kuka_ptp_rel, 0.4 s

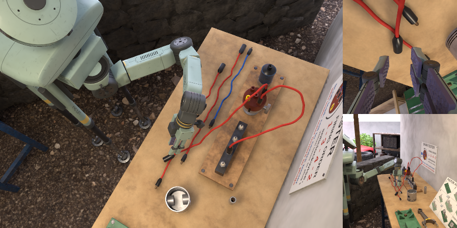R joints -54 87 62 113 60 96 -112, 617 -98 98, -15 -46 -88, 73 -64 21, 32. Torso joints 588. Camera 860 -307 1145, -28 28 -92, 87 48 -11

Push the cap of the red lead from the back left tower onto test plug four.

PTP_REL {A1 2.33, A2 -3.01, A3 5.26, A4 -1.65, A5 -1.49, A6 -0.95, A7 -1.37}
